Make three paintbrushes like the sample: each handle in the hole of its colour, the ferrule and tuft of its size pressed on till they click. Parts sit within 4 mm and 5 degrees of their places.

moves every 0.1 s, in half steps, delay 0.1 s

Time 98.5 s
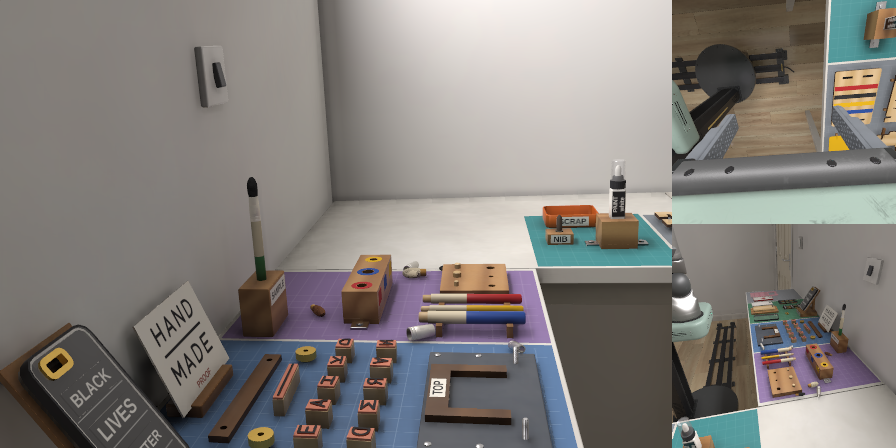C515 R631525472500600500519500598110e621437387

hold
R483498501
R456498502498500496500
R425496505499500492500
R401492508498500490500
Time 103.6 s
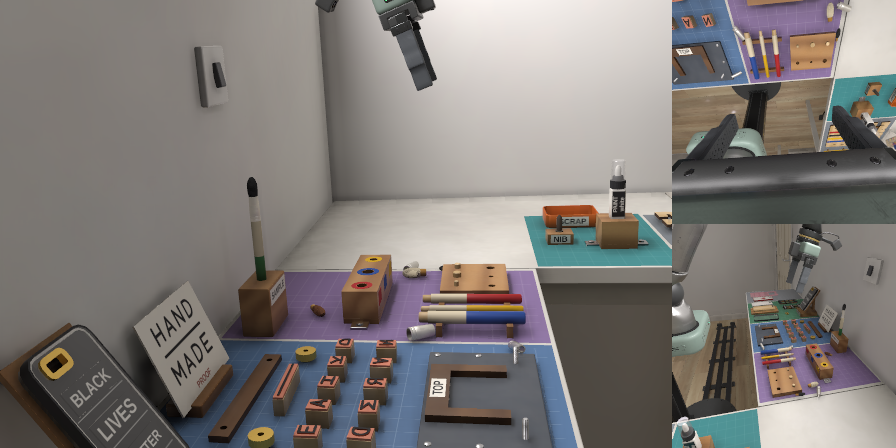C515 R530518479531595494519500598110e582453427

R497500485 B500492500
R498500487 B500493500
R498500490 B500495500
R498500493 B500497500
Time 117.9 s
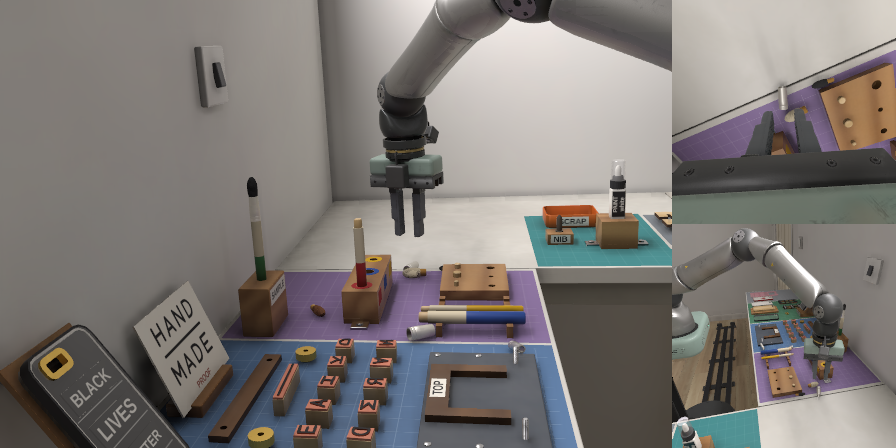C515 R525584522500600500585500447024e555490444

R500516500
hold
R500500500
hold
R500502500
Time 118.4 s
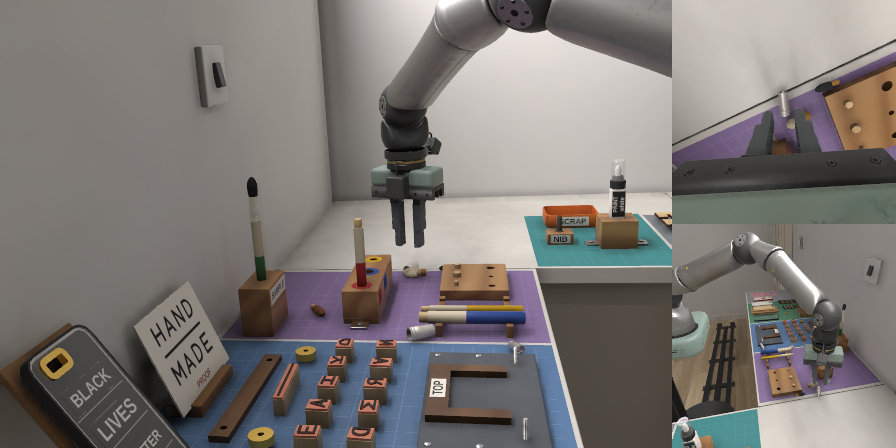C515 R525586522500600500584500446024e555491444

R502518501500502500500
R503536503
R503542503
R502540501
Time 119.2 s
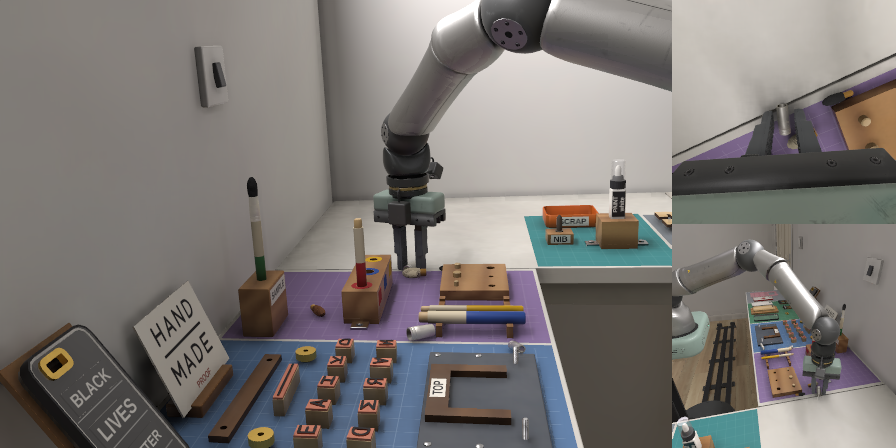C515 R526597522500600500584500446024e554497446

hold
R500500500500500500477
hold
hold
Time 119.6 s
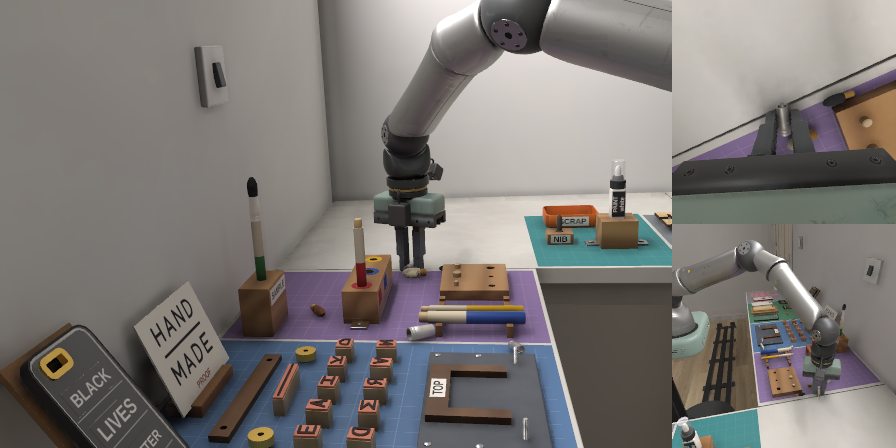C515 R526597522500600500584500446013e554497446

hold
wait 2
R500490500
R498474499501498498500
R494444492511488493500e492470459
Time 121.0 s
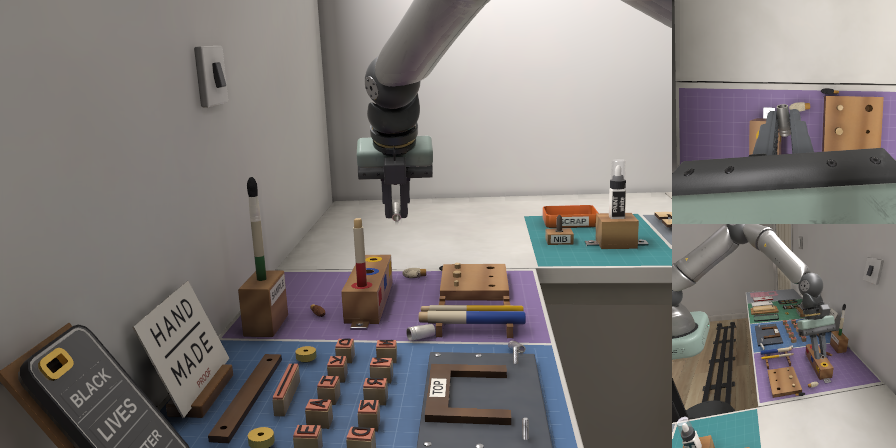C515 R518566509498588547600502500013e556472407

R478452458535452506500
R479454459533450507500
R479458459532450511500
R478462461530450514500
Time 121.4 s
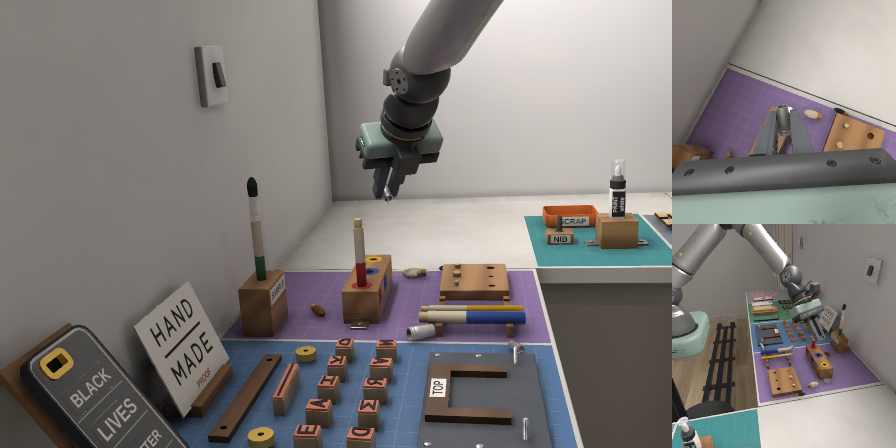C515 R514556500474573563593502537013e568459400

R478464461528452516500
R478466461526450519500
R478468461526450522500
R478470464523450525500
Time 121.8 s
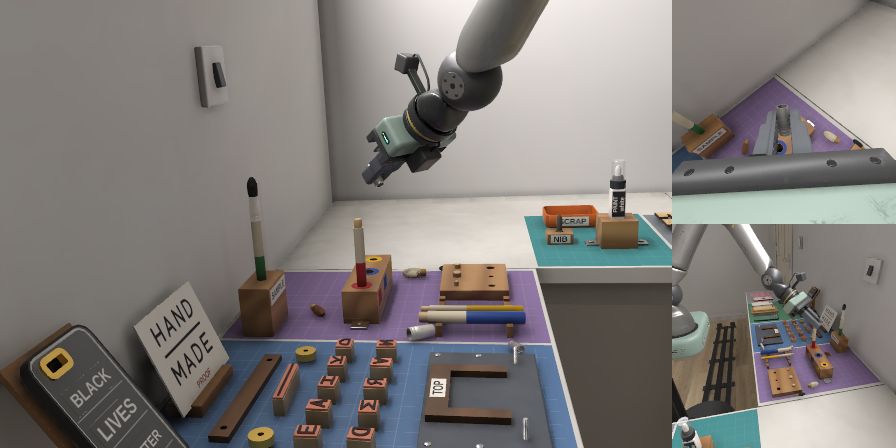C515 R509548491442554561573501569013e583448411

R480478462519448527500e514498548
R481484466515448529500
R483492467514448530500
R485500469511448530500
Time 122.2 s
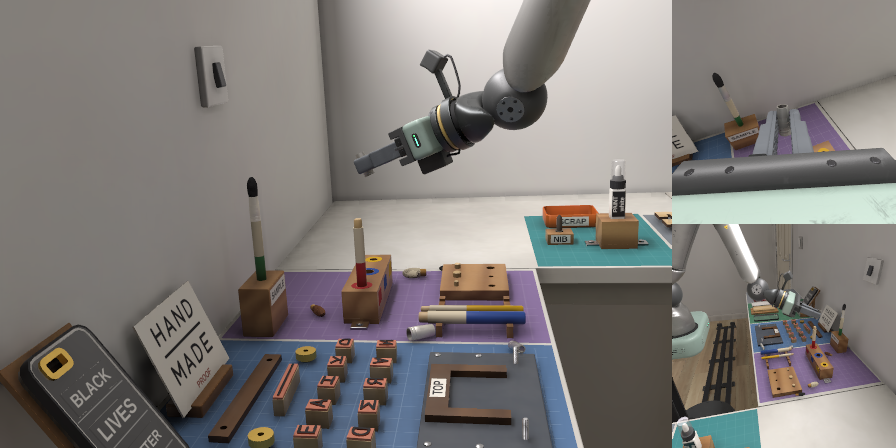C515 R505543483413531539541500591013e584450422

R486508473510450532500
R487520476506450534500
R488534480501452533500
R495552488499464526500
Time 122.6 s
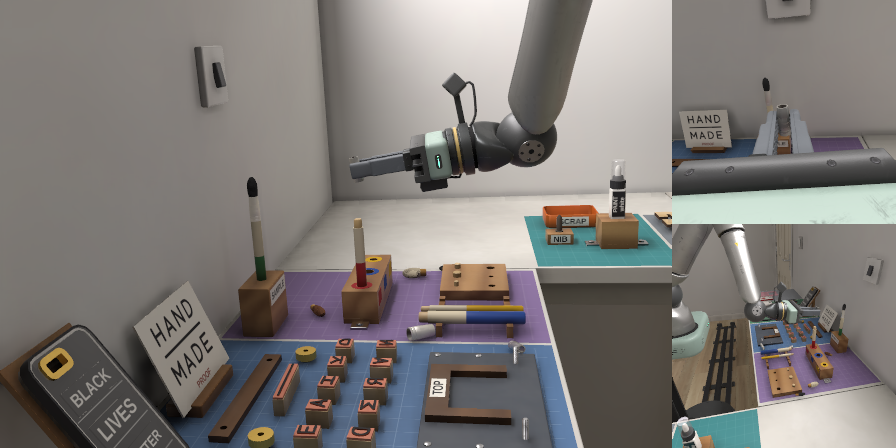C515 R502546476400507504504499600013e573464437

R498560496500480516500
R498542499499490507500
R500518500
R500506500
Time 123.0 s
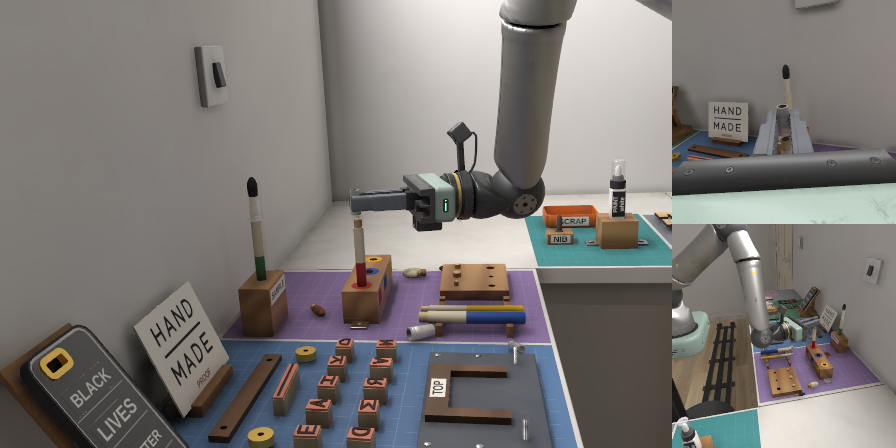C515 R501555474401496489489500599013e567475445

hold
hold
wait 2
R502500501
R504502501
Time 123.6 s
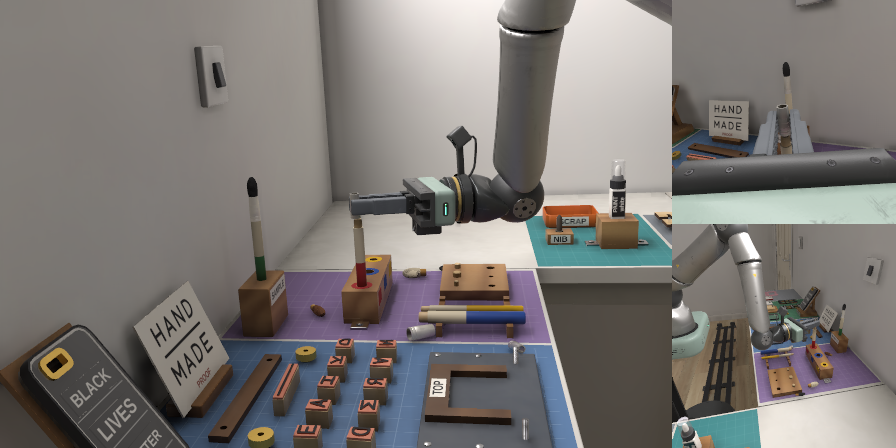C515 R501556474401497489489500599013e567475445

R504506501
R501510498
R500510500
R500510500
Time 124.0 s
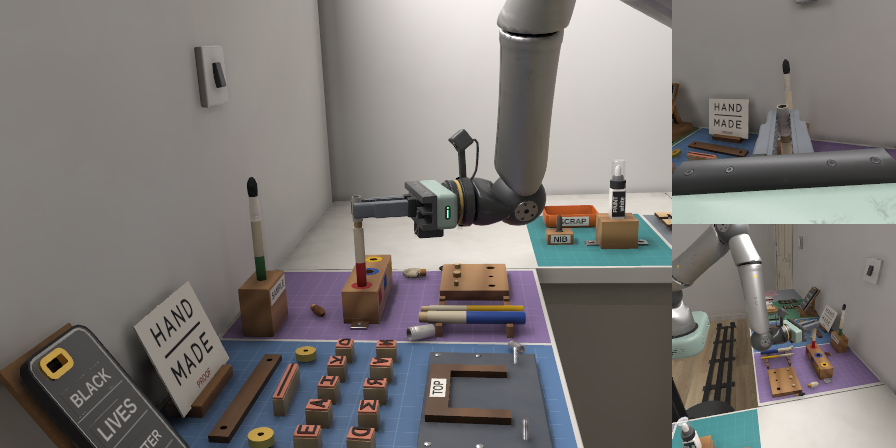C515 R502558474401497489489500599013e566476446

R500510500
hold
hold
R500506500
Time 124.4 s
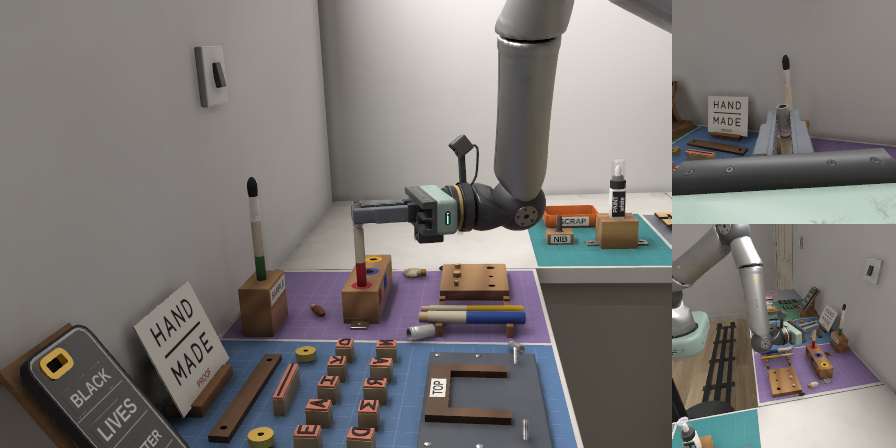C515 R502559474401497489489500599013e565477447

R500510500
R500512500
R500514500
R500516500
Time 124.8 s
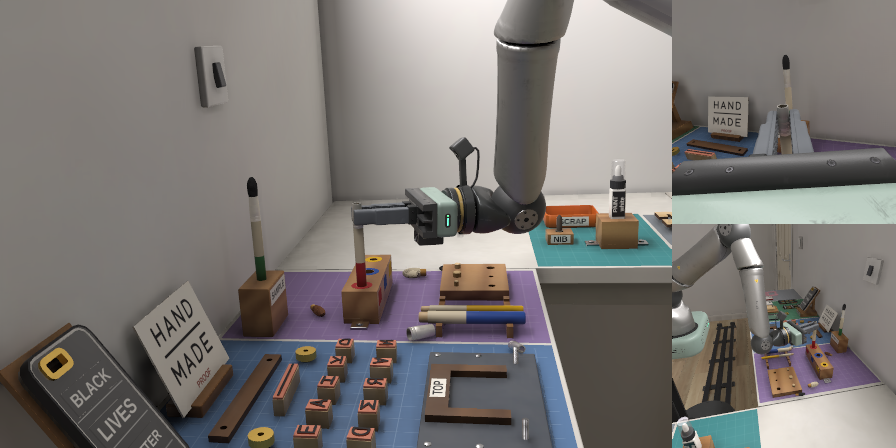C515 R502560474401495489489499599013e565479448

hold
hold
R500510500
R500504500500500494511e498494490
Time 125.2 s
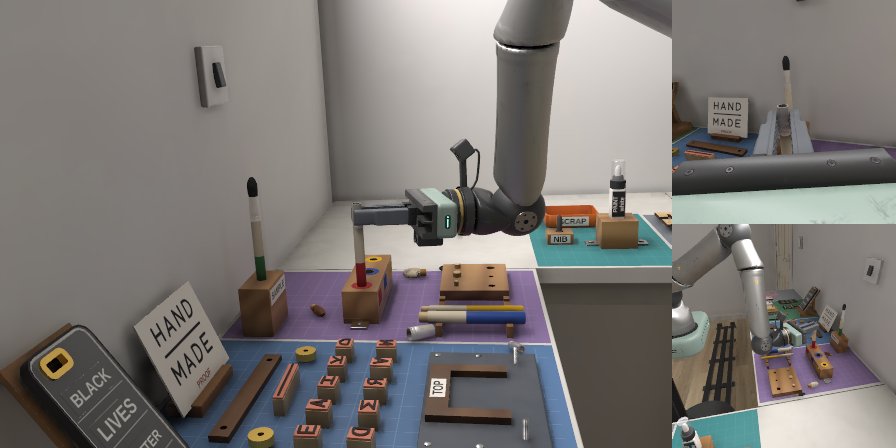C515 R502560474401495489489499599013e565479448

R500502500
hold
hold
hold
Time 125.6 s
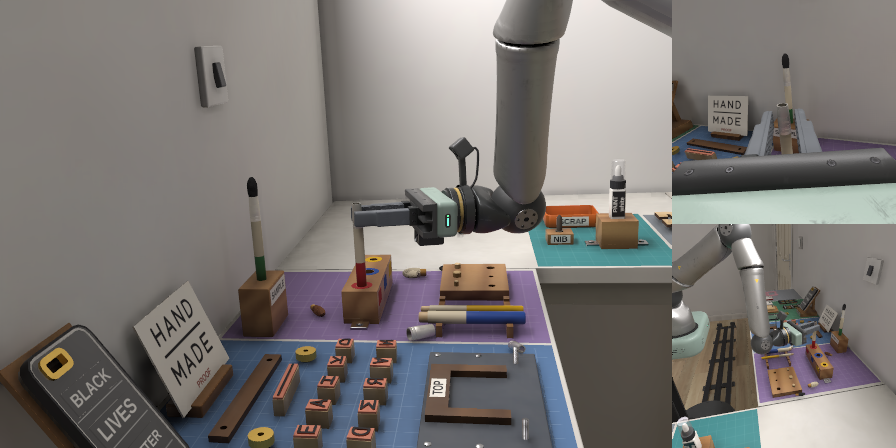C515 R502560474401496489489500599024e565478447

hold
R510496501
R519490503501498498500
R526482509505484488500
R530478514508470478500
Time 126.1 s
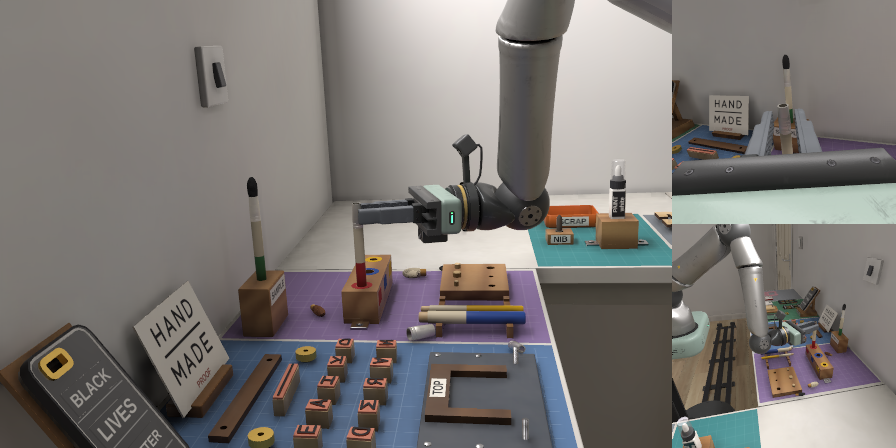C515 R504558475401498487487499599024e567476446

R521482518513458472500
R509492518517452467500
R499498517520452464500
R494500516523452467500
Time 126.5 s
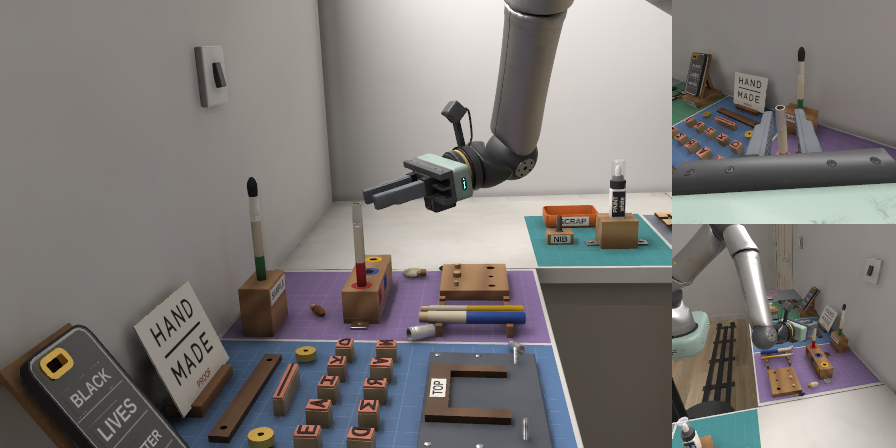C515 R508555479412523458456495589024e569473446

R491506514526450469500e474528497
R488508514527450471500
R485510511529452472500
R484512510531452476500
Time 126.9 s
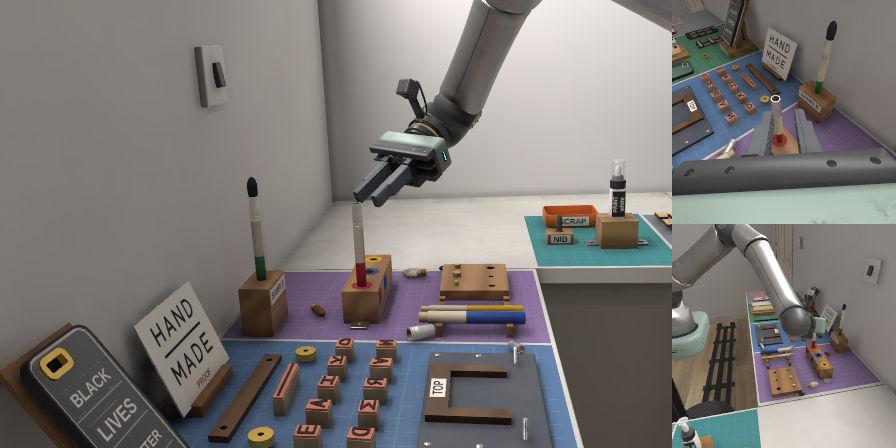C515 R506556482442551437424494565024e563480446

R482516509534452479500
R481518507537452481500
R479520503538452485500
R477524502539452488500
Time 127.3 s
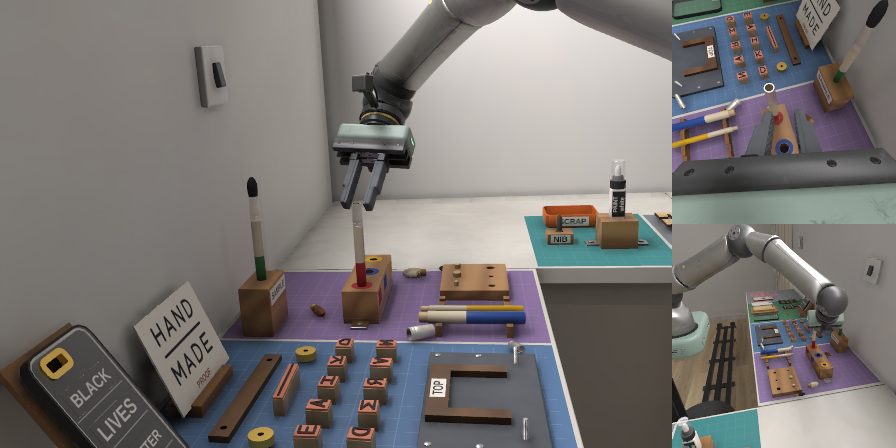C515 R502560484476575439405495531024e556488443

R474528499542454491500
R473530498542454494500
R471532494541452498500
R469540490543452502500
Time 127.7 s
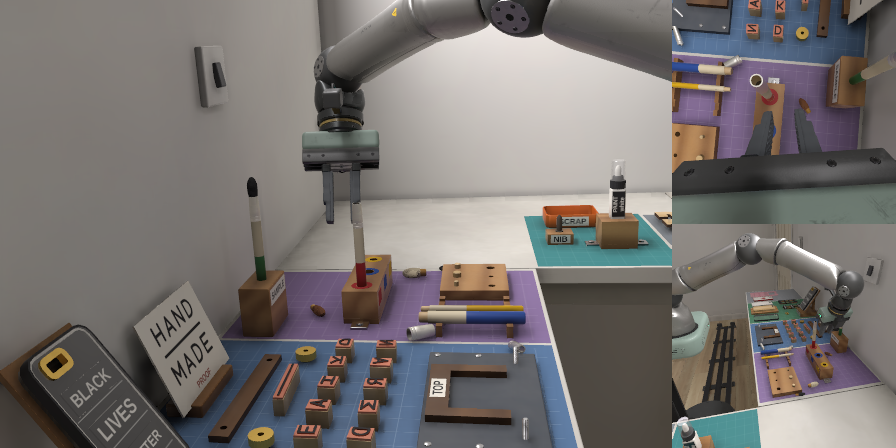C515 R496566484500592461400497494024e549494435

R468544486542454506500
R467550483540456508500
R470560486533464510500
R477562483525474511500
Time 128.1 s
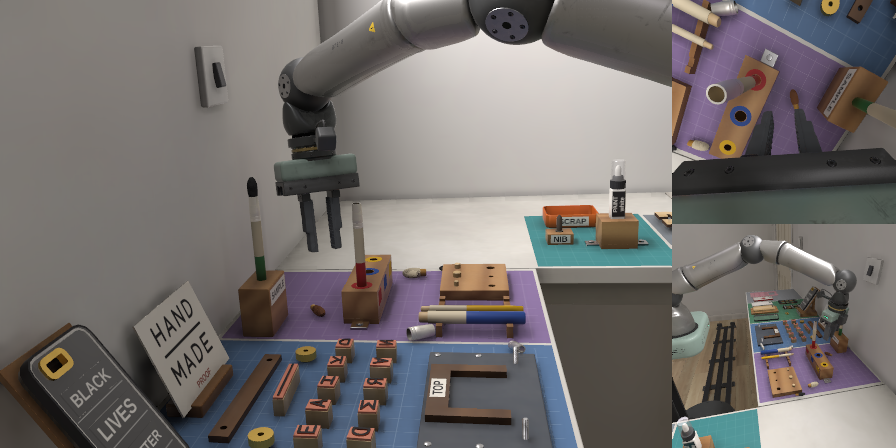C515 R489576480504600492409500460024e545494419

R489548491513486506500
R495530496
R499516502
R500506500500500500500
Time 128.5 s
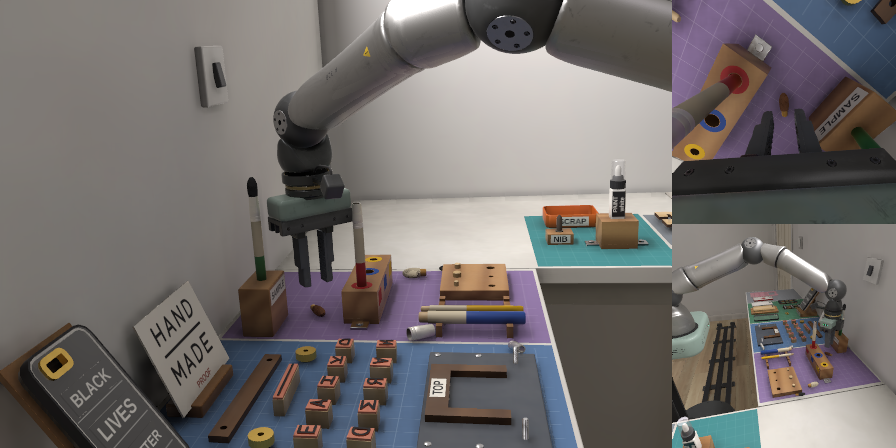C515 R487586479500600500413501451024e543496415

hold
hold
R503518497500502500500
R504536495500506503500
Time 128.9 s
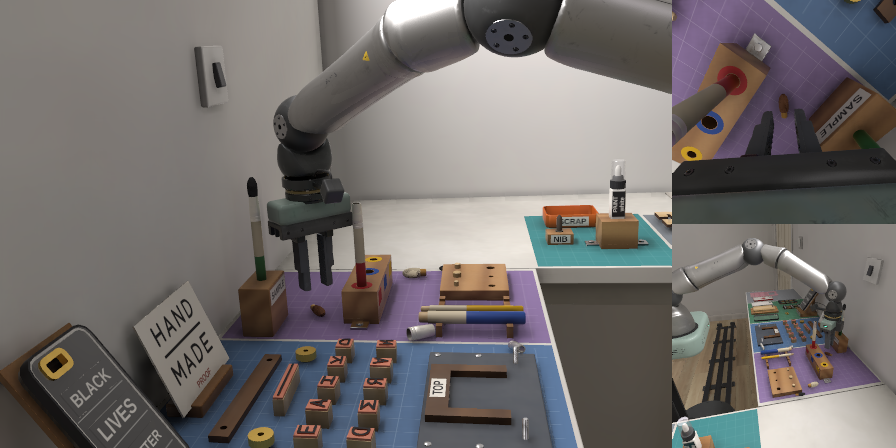C515 R487586479500600500413500451024e543497415

R503542497
R501538498
R500528500
R500518500
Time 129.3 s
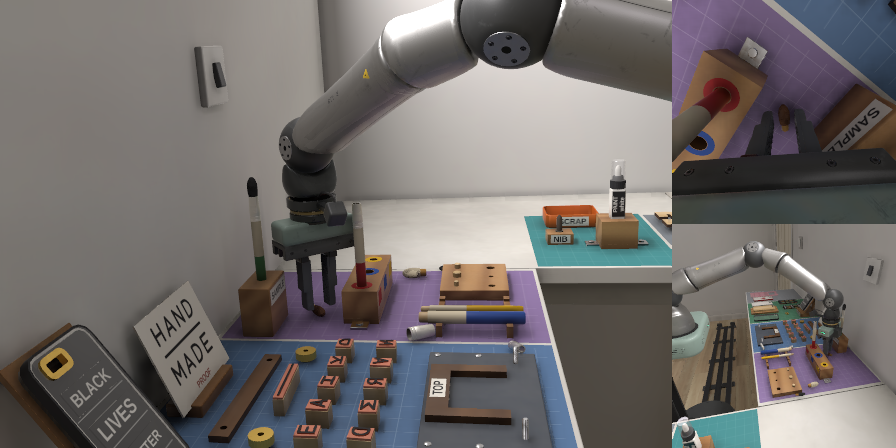C515 R488595478499600500411500454024e542500415

R500510500
R500506500
hold
hold
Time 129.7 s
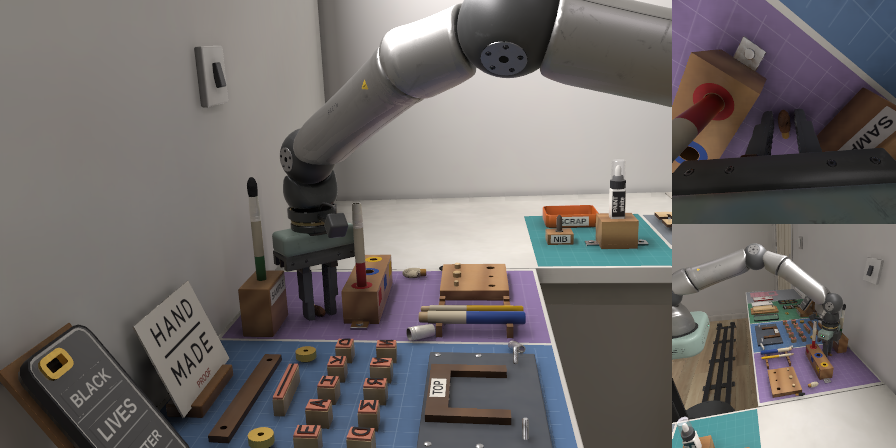C515 R488597478499600500411500454024e541501415

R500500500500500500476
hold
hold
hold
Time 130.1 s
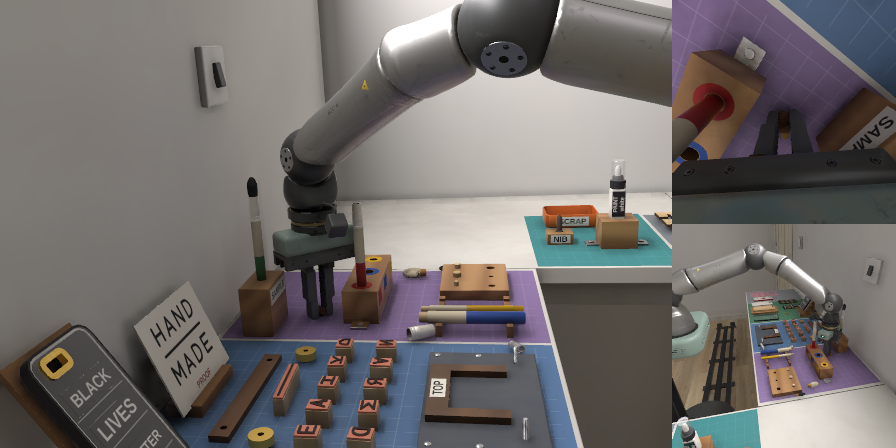C515 R488597478499600500411500454012e541501415

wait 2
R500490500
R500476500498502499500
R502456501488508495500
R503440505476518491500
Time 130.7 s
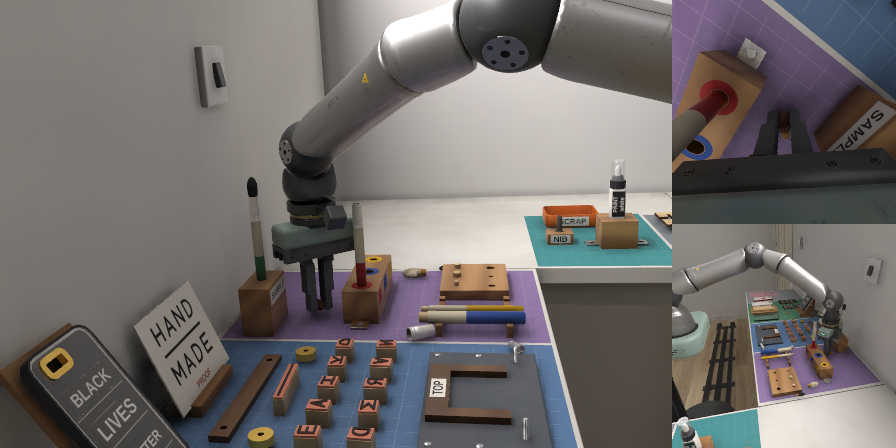C515 R488592478501600497410499456013e542499417

R506434508463528488500
R509438508457536490500
R510440506455540491500
R512438502453542494500
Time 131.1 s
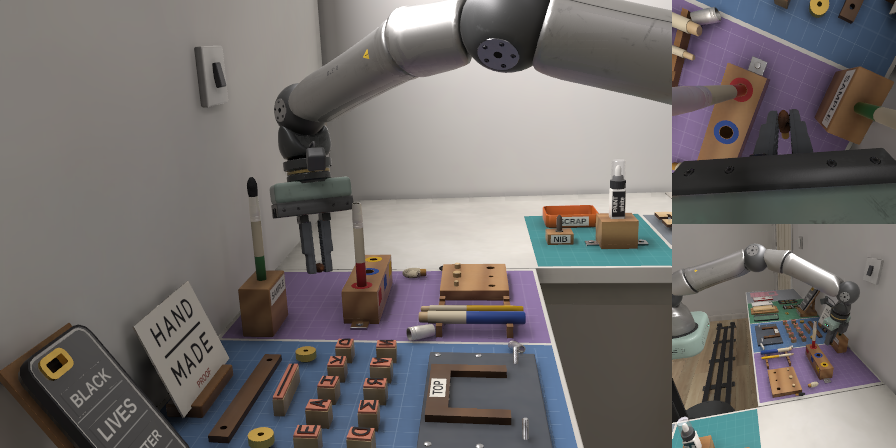C515 R489578480504594467402497481012e546501434

R513438500454542498500
R513436503456544502500
R511434499459546505500
R513436498462548507500
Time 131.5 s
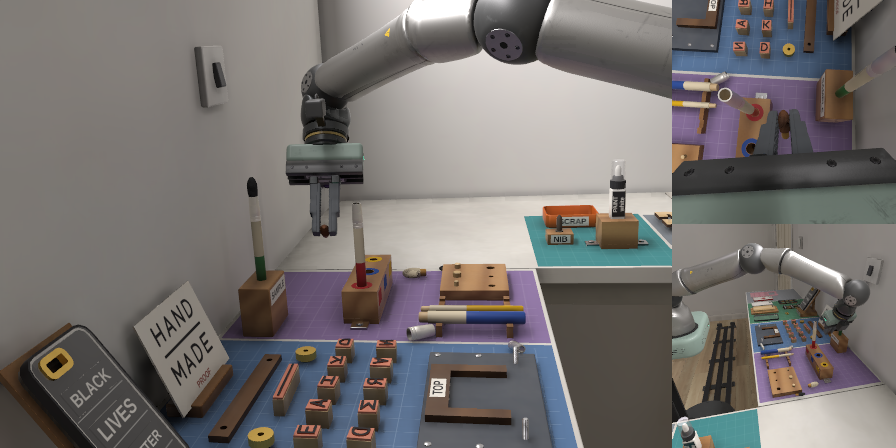C515 R492564480487579440401496516012e553497445

R514436496463548510500
R517438496464548514500
R515442494467548517500
R515444492470548517500
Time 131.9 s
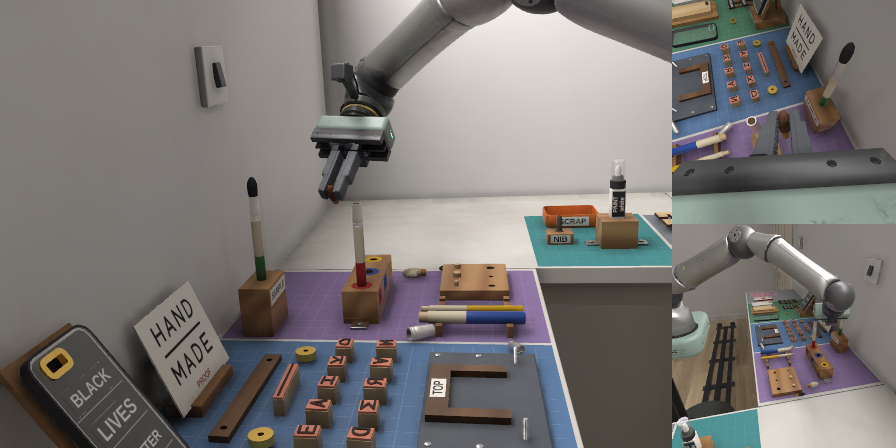C515 R495550479455558432415495552012e561482445

R515452492470548520500
R516460490474548522500
R515470489474546525500
R513480488474544528500
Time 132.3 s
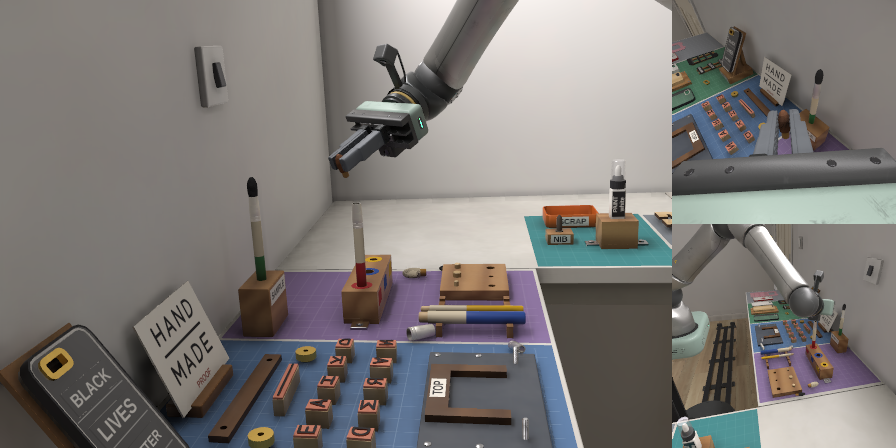C515 R499540476424533444440497580012e570468441

R512498489476544532500
R512514489479542534500
R508536494485530527500
R504550498492518519500
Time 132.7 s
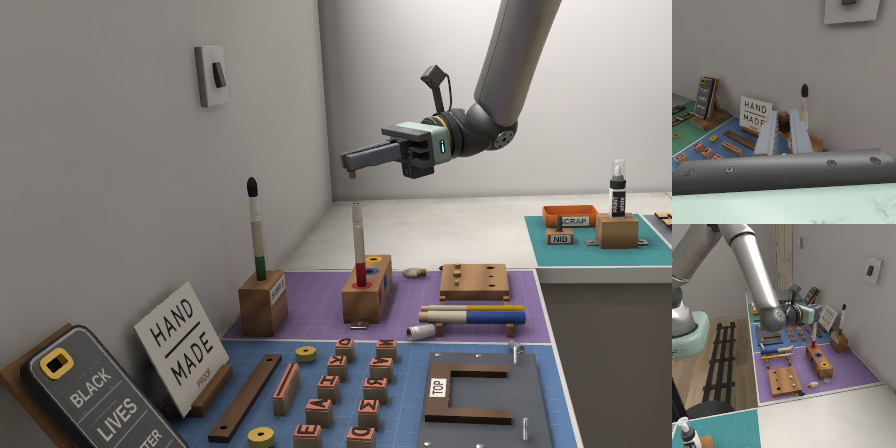C515 R501543474406506467467500594012e572467442

R501538498495508512500
R500518497e486516504
R500504500
hold
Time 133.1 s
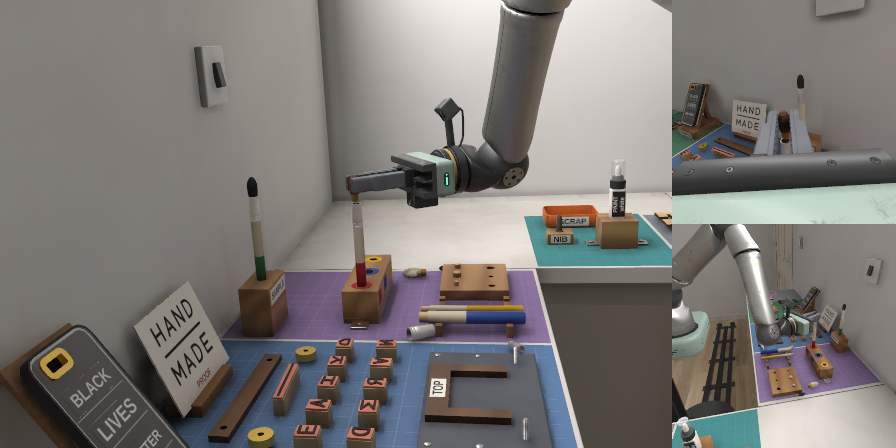C515 R501549474405501470470500595012e569472445

hold
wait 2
R501502498
R503504497
R503508497
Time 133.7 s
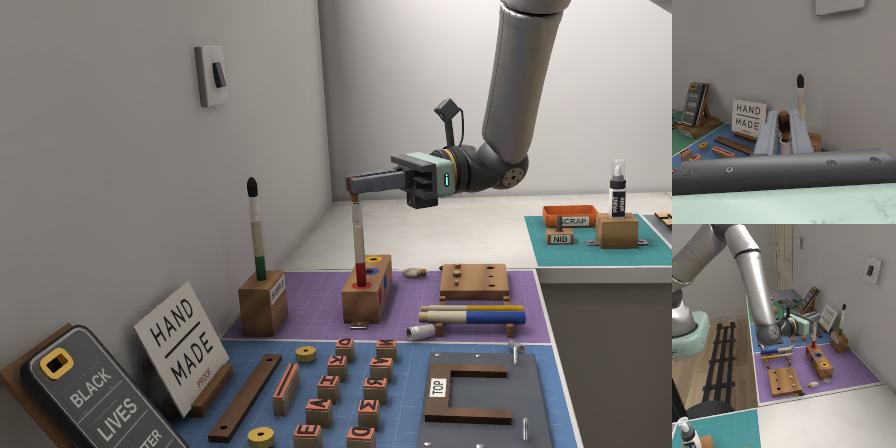C515 R501549474405501470470500595012e569472445

R501510498
R502512501
R502510501
R500506500
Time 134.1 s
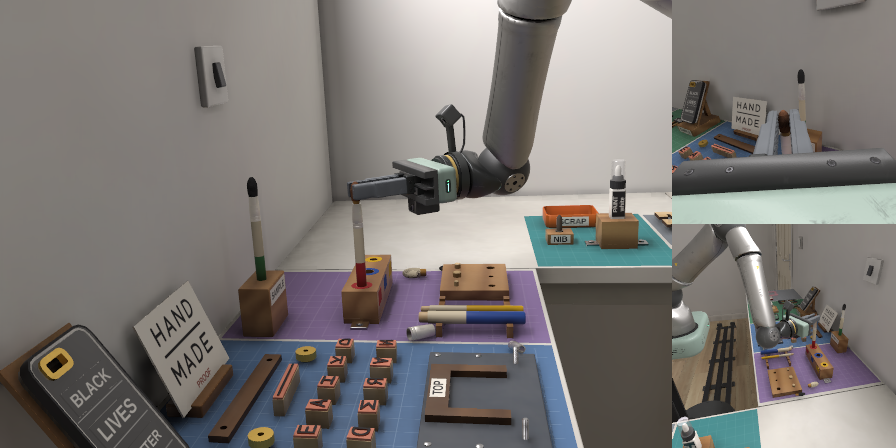C515 R502551474405501470470500595012e568474446

hold
hold
R500506500
R500512500
R500518500
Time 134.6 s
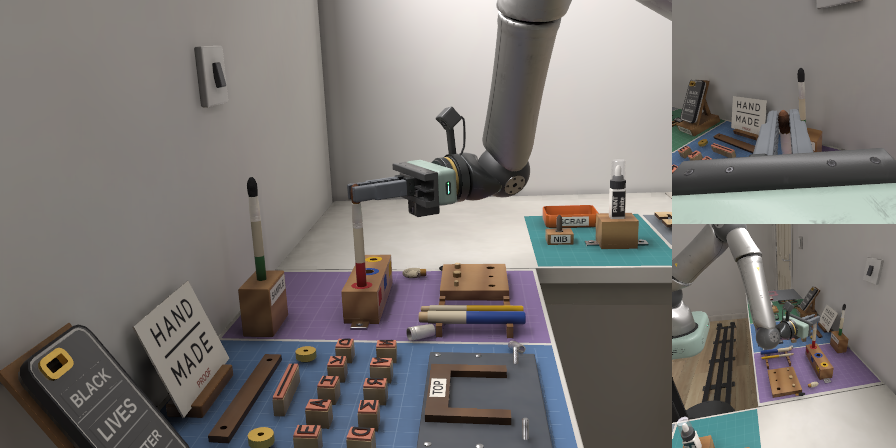C515 R502552474405500470470500595012e568474446

R500524500
hold
hold
hold
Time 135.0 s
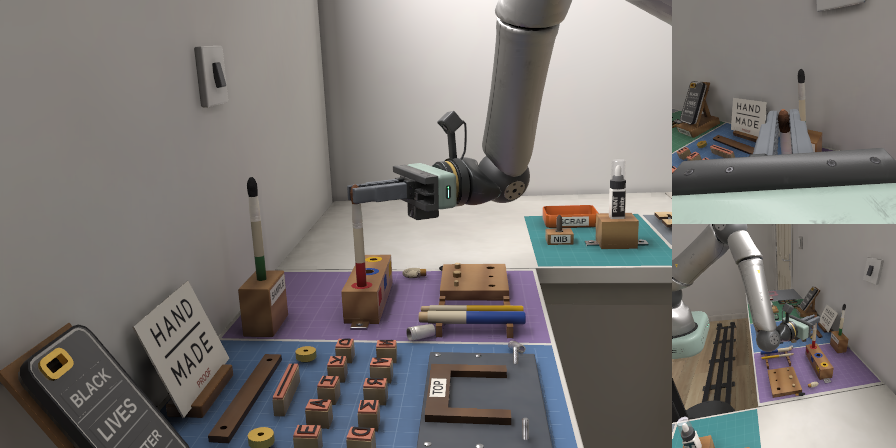C515 R502552474405498470470499595012e567476447

R500512500
R500506500501500493515
R500504500
hold
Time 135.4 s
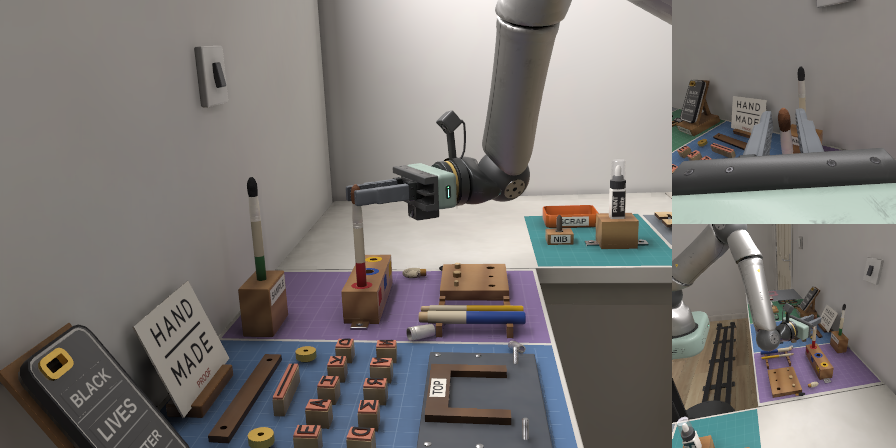C515 R501553474405500470470500595027e568475447

hold
hold
hold
hold
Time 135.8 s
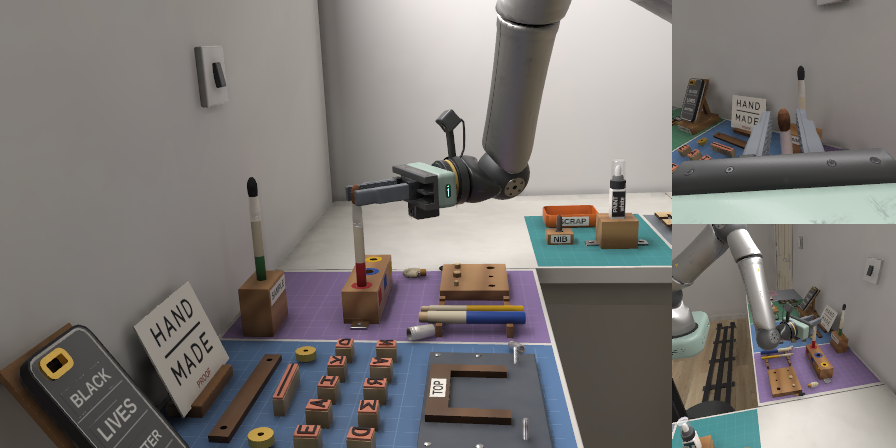C515 R502553474405501470470500595027e568475446

hold
hold
R512494502
R525490505501500496500
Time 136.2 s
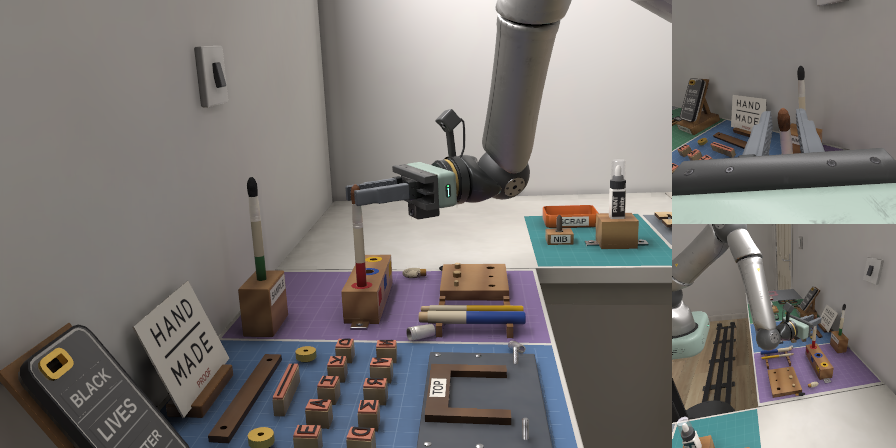C515 R502552474405501470470500595027e568474446

R543490508507502477500
R554494504512504458500
R554498498515506448500
R545508496518508442496e537432419
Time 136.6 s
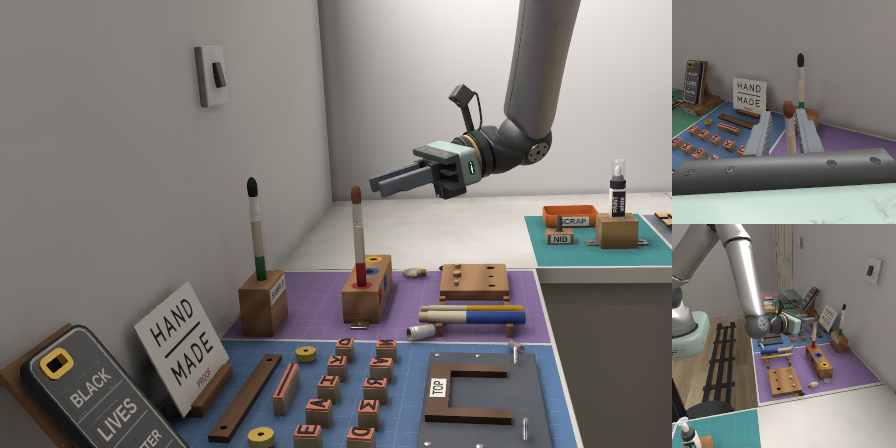C515 R513551475408529474473500596027e576461437

R539514494516510440500
R536518491515512439500
R535522493515512439500
R532524490512514439500
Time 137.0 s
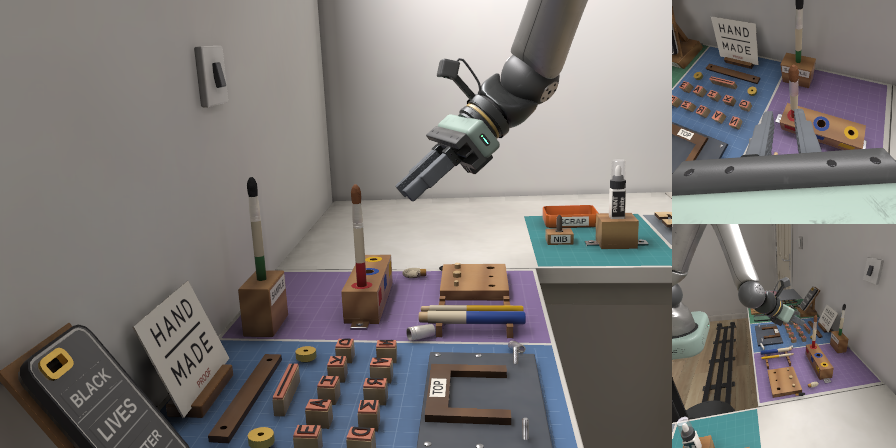C515 R521555473429569486481500598023e583450421

R527526489511514441500
R526528488509516442500e475506437
R526530488506516443500e449526433
R524534487503518440500e432544432
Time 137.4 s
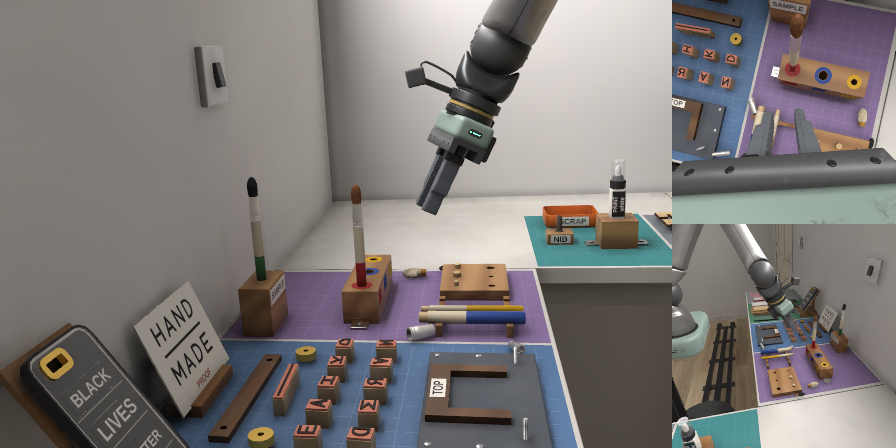C515 R528560471464593498492500600023e579451407

R526538485502520439500e418562436
R527542483501520440500
R528550482498520441500
R528556482496520442500
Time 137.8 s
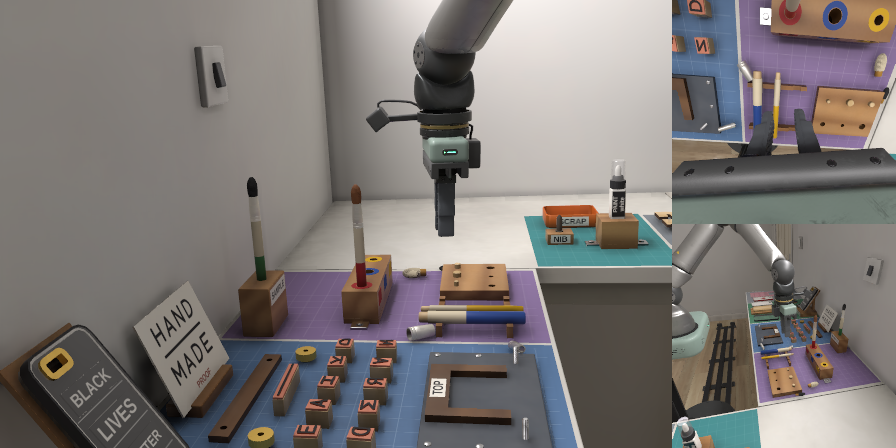C515 R534569467508600500508499600023e561467395

R525560482494520451500
R523562485494518461500
R515552492495512478500
R505536497498504493500
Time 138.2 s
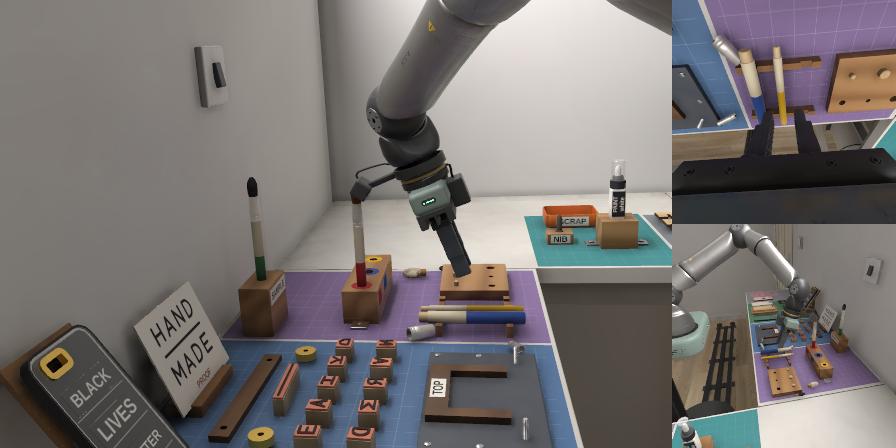C515 R538582464537593494520499598023e548485395

R501518498
hold
hold
hold
R501518498
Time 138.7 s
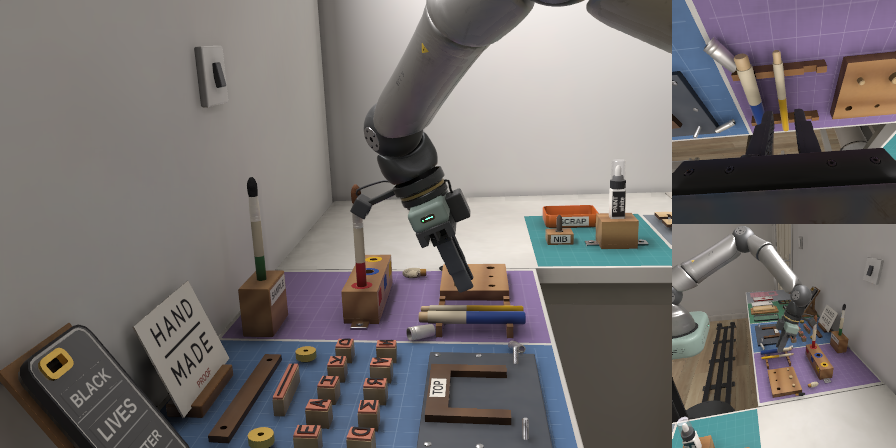C515 R538584464537593493520499598023e547486395

R503536497497500500500
R501542498
R502538501
R500528500
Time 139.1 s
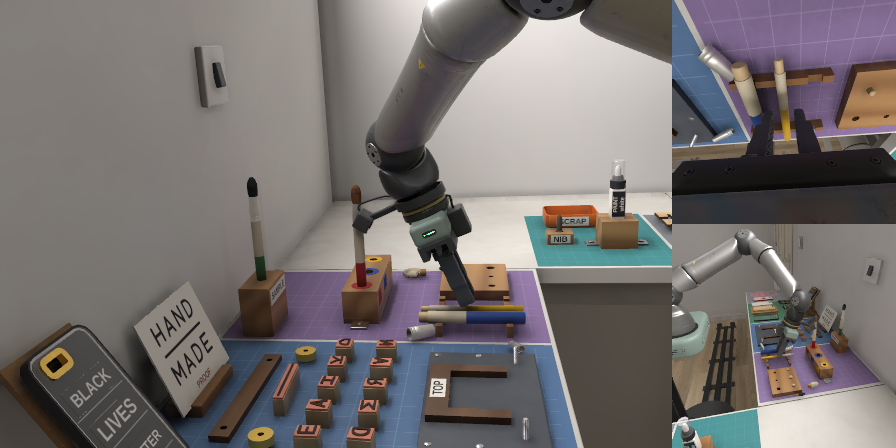C515 R539591464537593492520500598023e545491397

R500518500
R500510500
hold
R500502500
